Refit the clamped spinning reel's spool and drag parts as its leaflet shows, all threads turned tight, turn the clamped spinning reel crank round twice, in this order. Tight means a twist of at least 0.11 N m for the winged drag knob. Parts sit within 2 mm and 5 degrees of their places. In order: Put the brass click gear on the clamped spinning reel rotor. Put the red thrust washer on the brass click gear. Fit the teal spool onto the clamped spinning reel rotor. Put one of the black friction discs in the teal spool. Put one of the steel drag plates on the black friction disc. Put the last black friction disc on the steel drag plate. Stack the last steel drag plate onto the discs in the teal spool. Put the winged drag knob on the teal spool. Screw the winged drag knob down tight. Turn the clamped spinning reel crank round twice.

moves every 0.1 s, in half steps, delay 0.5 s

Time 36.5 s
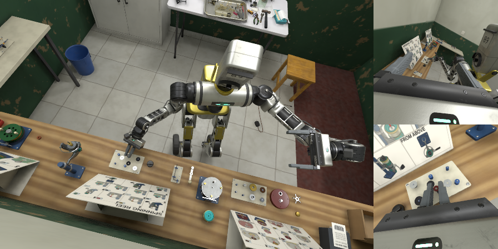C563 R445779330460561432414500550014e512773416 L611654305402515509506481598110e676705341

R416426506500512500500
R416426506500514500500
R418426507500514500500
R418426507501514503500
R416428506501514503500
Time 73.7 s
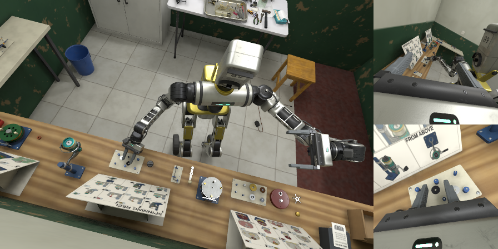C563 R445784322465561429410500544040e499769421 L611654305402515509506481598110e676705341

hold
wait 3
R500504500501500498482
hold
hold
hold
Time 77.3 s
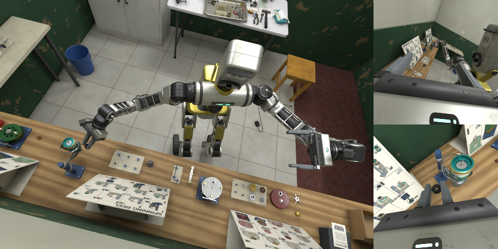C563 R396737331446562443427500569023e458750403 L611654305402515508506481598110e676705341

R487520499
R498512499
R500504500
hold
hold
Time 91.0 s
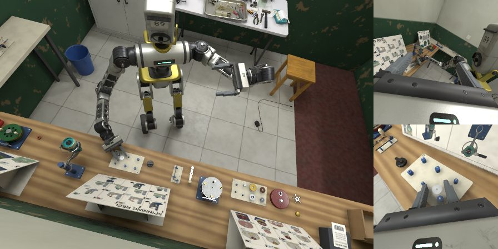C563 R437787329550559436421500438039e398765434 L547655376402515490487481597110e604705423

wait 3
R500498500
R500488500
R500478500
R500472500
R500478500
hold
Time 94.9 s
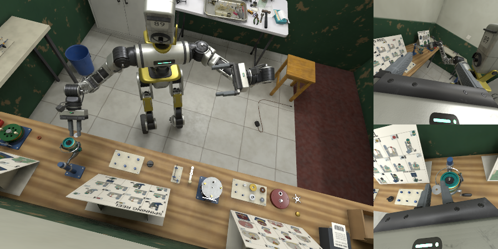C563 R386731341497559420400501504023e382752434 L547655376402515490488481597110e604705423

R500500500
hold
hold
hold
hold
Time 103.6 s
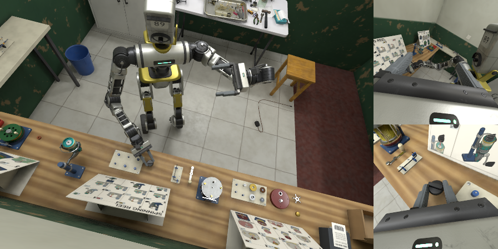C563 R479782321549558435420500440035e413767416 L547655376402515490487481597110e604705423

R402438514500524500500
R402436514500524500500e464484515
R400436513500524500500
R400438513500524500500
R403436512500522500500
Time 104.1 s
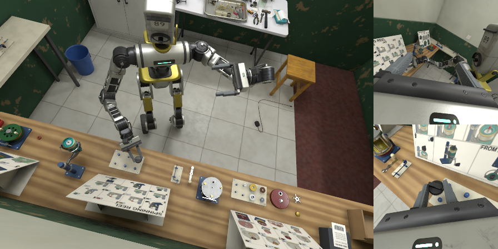C563 R457768324538557427411500454035e402764422 L547655376402515490488481597110e604705423

R402436514500522500500
R399440514500524500500
R396444515500526500500
R394450514502526501500
R392456515502526501500
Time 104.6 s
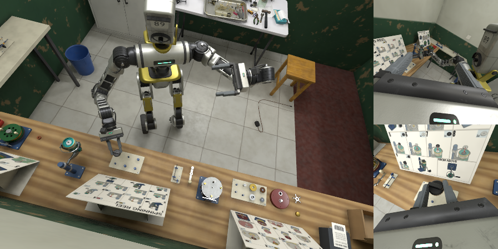C563 R431751327521557421403500474035e392759425 L547655376402515490488481597110e604705423

R391462516500526500500e486488508
R396470515500524500500
R413486511500522500500
R432500507500518500500
R461512502
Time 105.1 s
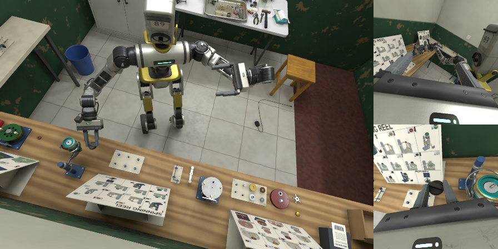C563 R403736331503557418400500496035e384752427 L547655376402515490488481597110e604705423

R482518498
R497514498499502502500
hold
hold
hold
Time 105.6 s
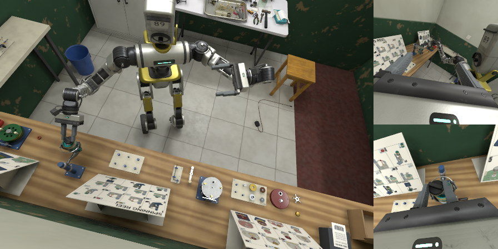C563 R380732334488557419401501515035e382751429 L547655376402515490488481597110e604705423

R500502500
R500504500
R500508500
R500510500
R500510500
R500510500
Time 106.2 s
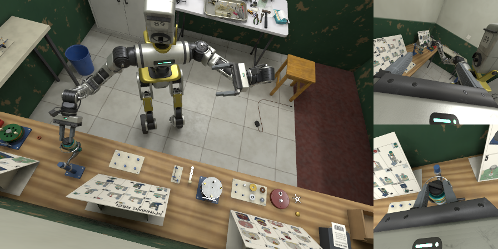C563 R379734334487557419401500516035e383752430 L547655376402515490487481597110e604705423

hold
hold
R500502500500500500518
hold
hold
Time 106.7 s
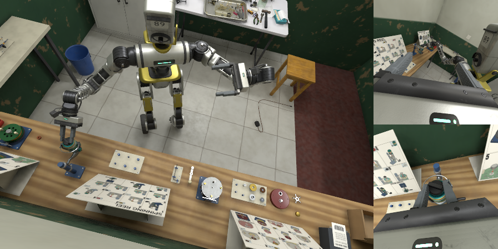C563 R379736334487557419401500516035e384754432 L547655376402515490487481597110e604705423

hold
hold
hold
R503484514503498499500
R506468528508492503497
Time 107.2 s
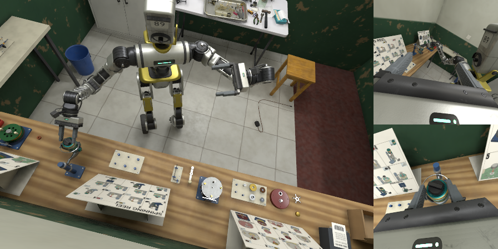C563 R379737334487557419401500516053e384754432 L547655376402515490487481597110e604705423

R507468523518476509500
R506482509531462515500
R504492498538454519500
R504496493538450519500
R503496492538450519500
R500496493538454519500
R499496497529464514500
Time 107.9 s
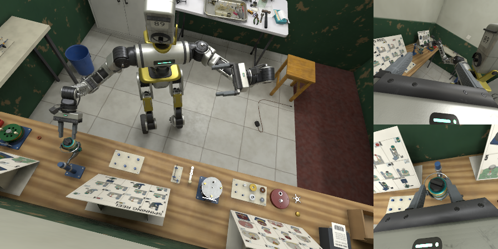C563 R380731338493564423400495504050e377745430 L547654376402515490488481597110e604705423

R499496497520474510500
R503498495515478507500e483412504
R496498500515482507500
R493498503516482508500
R494496499520476510500e522338495
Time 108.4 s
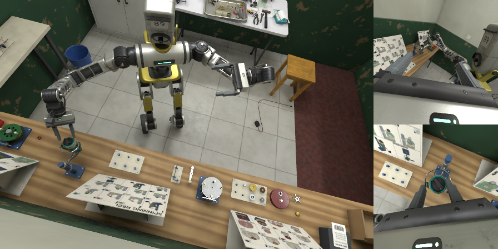C563 R381730336508587451411484458050e367720423 L547655376402515490487481597110e604705423

R503496492523468512500
R501494491526466512500
R499496494529462514500
R498500496531460515500
R498516496526468512500
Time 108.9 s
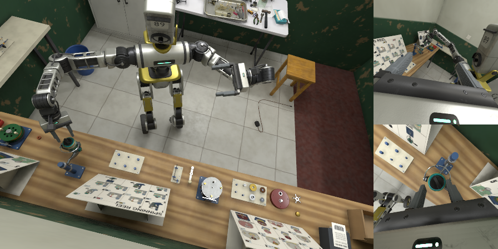C563 R380730336509594467422486439050e366686424 L547654376402516490488481597110e604705423

R498532496516480508500
R498534499507490504500
R500524500
R499512502
hold
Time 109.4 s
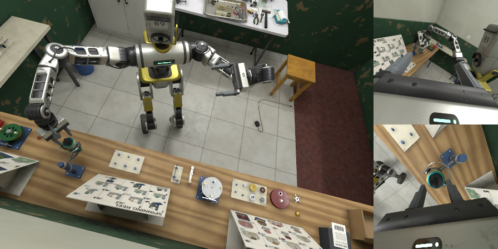C563 R380729334503600495448497415050e379672408 L547655376402515490487481597110e604705423

hold
hold
hold
hold
hold
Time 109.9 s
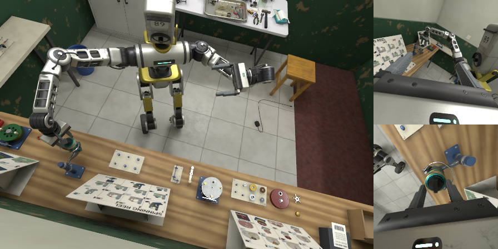C563 R379736334500600500454500411050e379673406 L547655376402515490487481597110e604705423

R501500513
R500500526
R493500531
R486500526
R487500528
R497500531
R512500529
R527500521
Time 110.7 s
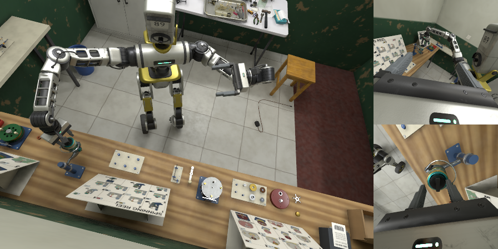C563 R379736338500600500453500411050e376674411 L547655376402515490488481597110e604705423

R537500509
R541500495
R539500480
R533500471
R519500467
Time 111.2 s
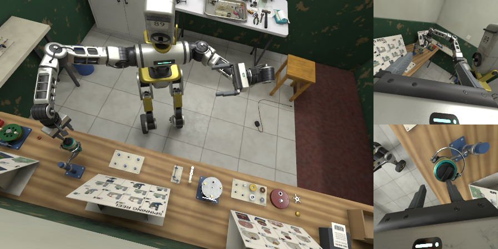C563 R379736345500600499453499412050e372676417 L547655376402515490488481597110e604705423

R503500464
R488500471
R473500479
R462500493
R456500506
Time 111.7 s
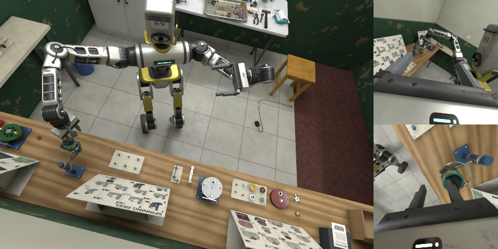C563 R388736341500600500453500412050e377672411 L547655376402515490487481597110e604705423

R459500519
R469500527
R483502534
R497502536
R512500529
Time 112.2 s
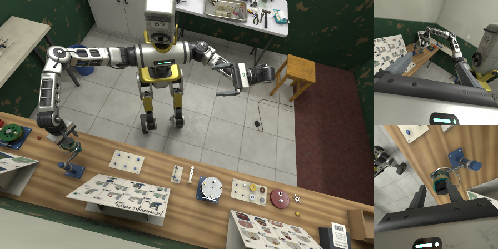C563 R383736336500600500454500411050e378673408 L547655376402515490487481597110e604705423

R525500520
R537500509
R542500498
R539500482
R533500471
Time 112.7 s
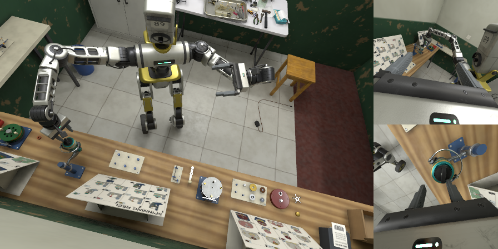C563 R378736344500600499453499411050e372676417 L547655376402515490488481597110e604705423

R520500465
R506500464
R489500469
R473500479
R462500493
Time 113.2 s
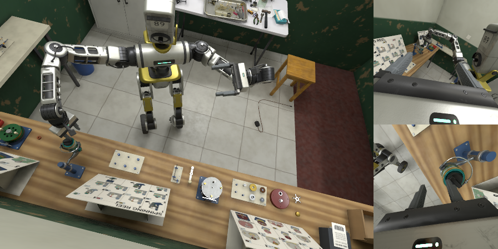C563 R387736343500600500453500412050e376672413 L547655376402515490488481597110e604705423

R457500504
R461500518
R466500528
R480500535
R495500535
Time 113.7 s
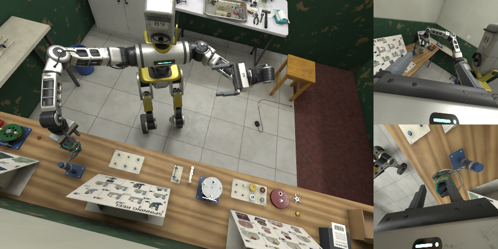C563 R385736336500600500454500411050e379672407 L547655376402515490487481597110e604705423

R512502529
R527502521e489508517
R536500511e497504501
R540500497e509490489
R539500482e519480477
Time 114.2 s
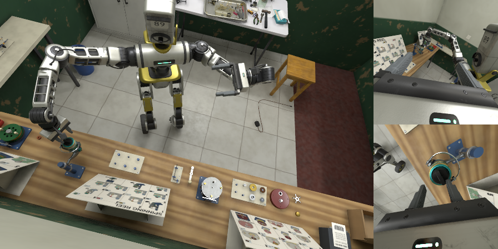C563 R377736342500600499454500411050e373675415 L547655376402515490488481597110e604705423

R536498473e525480468
R521500466
R505500465
R489500469
R476500478
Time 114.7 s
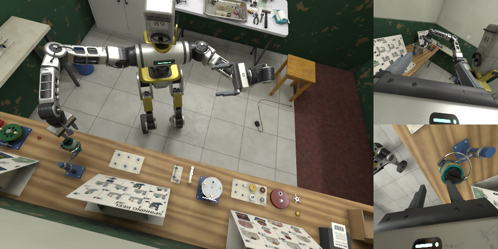C563 R385736345500600500453500412050e374674415 L547655376402516490488481597110e604705423

R463500491
R458500502
R459500517
R466502528
R479502534
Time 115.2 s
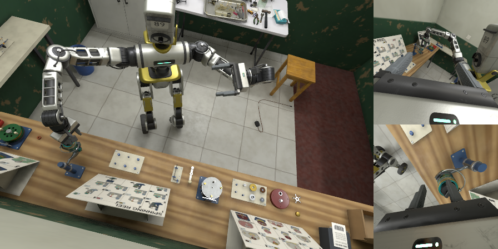C563 R387736337500600500453500411050e379672408 L547655376402515490487481597110e604705423

R495500535
R512500529
R526500523
R535500512
R540500497
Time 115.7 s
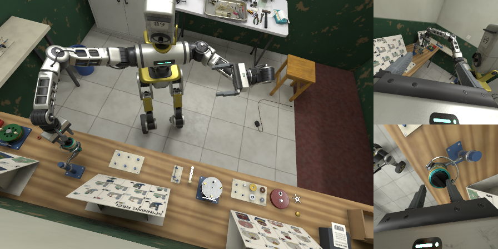C563 R378736340500600500454500411050e374675413 L547655376402515490488481597110e604705423

R539500482
R536500473
R521500466
R508500465
R491500469
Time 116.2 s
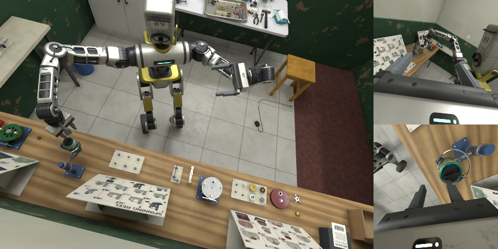C563 R382736346500600500453500412050e373675416 L547654376402515490488481597110e604705423

R477500476
R469500490
R468500499
R475500506
R483500508
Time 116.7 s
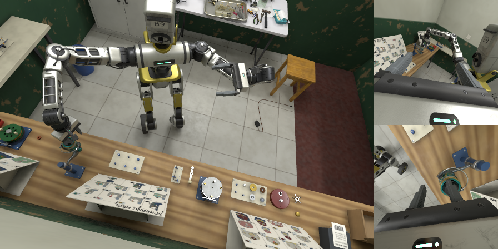C563 R389736338500600500453500412050e379672408 L547655376402516490487481597110e604705423

R490500505
hold
hold
hold
R495500504
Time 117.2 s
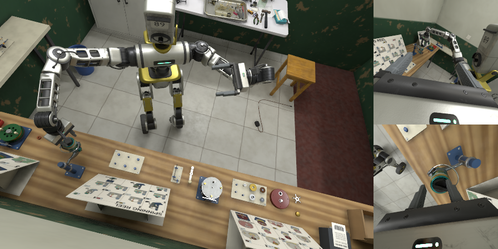C563 R382736336500600500454500411050e378673408 L547655376402515490487481597110e604705423

R490500508
R484500514
R483500520
R487500528
R496502533
R512502529e481514526
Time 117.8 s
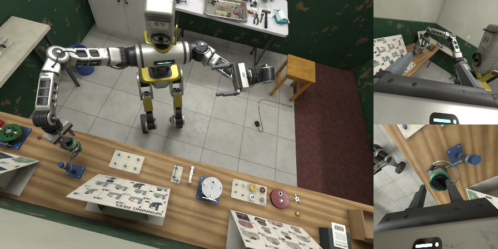C563 R380736337500600500453500412050e377674410 L547655376402515490487481597110e604705423

R525500520e489510514
R535500508
R542500498
R539500482
R534500472
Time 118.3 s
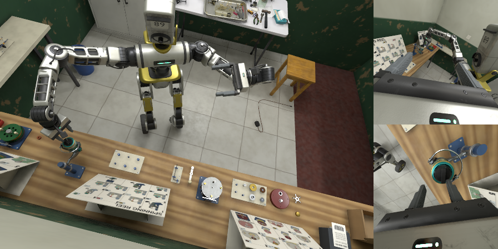C563 R378736344500600499453499411050e372677416 L547655376402515490488481597110e604705423

R520500465
R505500465
R490500470
R476500478
R469500490
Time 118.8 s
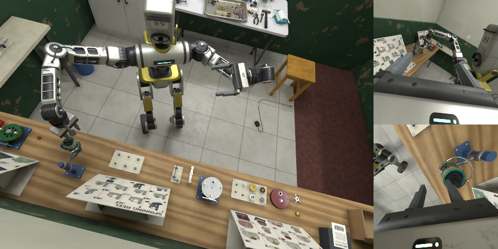C563 R387736343500600500453500412050e375674413 L547655376402515490487481597110e604705423

R469500500
R475500506
R482500505500498500500
R485500493500484500500
R487500483500468500482
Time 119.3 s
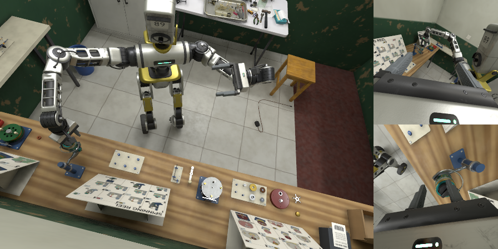C563 R386737336500600500453500411050e379673407 L547655376402515490487481597110e604705423

R492500486500444500500
R498502496500428500473
R500500500499432502500
R500500500499448502500
R500500500500472500500
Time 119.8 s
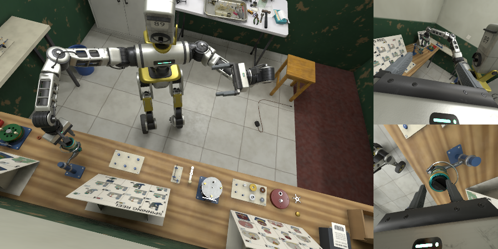C563 R380736335500600500461500408050e379674407 L547654376402515490487481597110e604705423

hold
R500500500500498500500
hold
hold
R500500500500514500496
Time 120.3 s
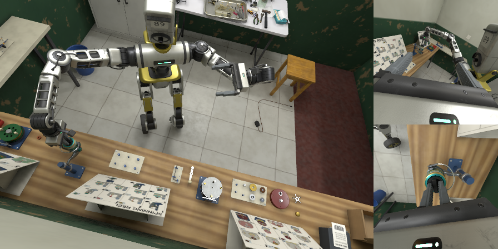C563 R380737334500600500513500401015e378675406 L547655376402515490487481597110e604705423

R500500500500526500500
R501500498500540500497
R501500498500554500500
R501500498500568500500
R501500498500580500500e503496499
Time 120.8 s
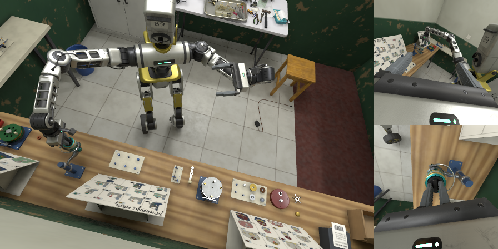C563 R380737334500600500514500401015e378675406 L547655376402515490488481597110e604705423

R501500498500588500497
R501500498500590500500
R499500497500588500500
R499500497500586500500
R499500497499576502500
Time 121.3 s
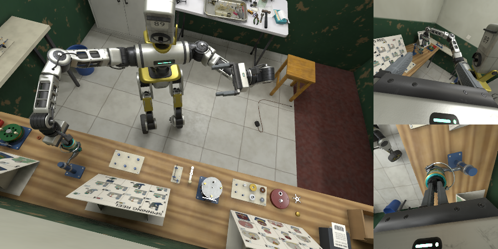C563 R379737334500600500466500406010e379674406 L547655376402515490488481597110e604705423

R499500497499562502500
R499500497500548500500
R499500497500536500506
R501500498500522500500
R501500498500510500506
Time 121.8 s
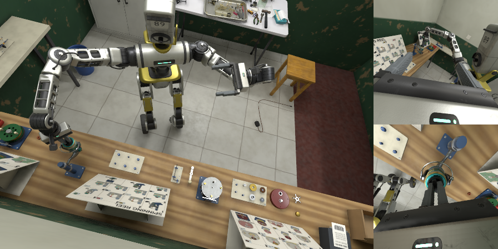C563 R379737334500600500409501459009e381671406 L547654376402515490487481597110e604705423

hold
hold
hold
hold
R500500500500502500517
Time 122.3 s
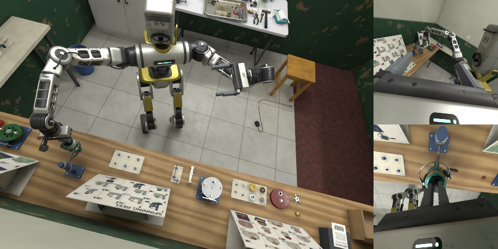C563 R380737334500600500401500489013e382670405 L547654376402515490487481597110e604705423

hold
hold
hold
hold
hold
R497476501498498499500
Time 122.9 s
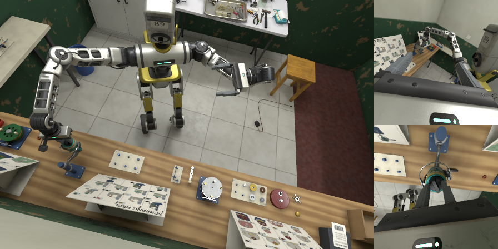C563 R380737334500600500400500490030e382670405 L547655376402515490487481597110e604705423

R492456502496494500500
R473458509484476495500
R452476520475458491500e440538569
R439492526469448490500
R442500525466448490500
R458506518474458493500e454596554
R471510512481468497500e471604524
R480510506484474499500e485634498
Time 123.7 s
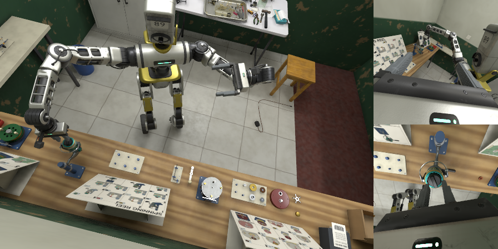C563 R376729335503600493402502478030e375672414 L548655376402515490488481597110e604705423

R480510506484476499500e503640483
R472516511479474499500
R463526517473468502500
R457532520466460502500
R457544520460456503500
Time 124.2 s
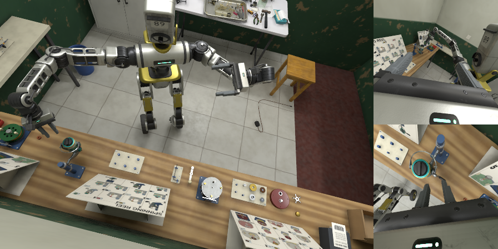C563 R364730341517594472419497442030e364700425 L547655376402515490488481597110e604705423

R461558518456456506500
R471578512454458509500
R484592507456460510500
R497600501460466511500
R506602494465472511500
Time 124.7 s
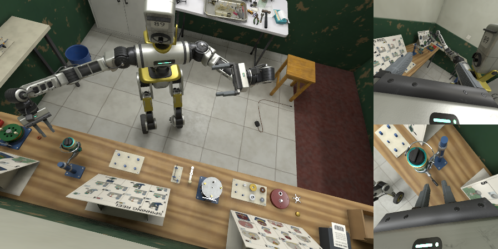C563 R355735344529585455440480423030e369727425 L547654376402515490488481597110e604705423

R514598490470478510500
R517590485476482508500e531538491
R520570475484488507500
R525552468491494504500
R523536467
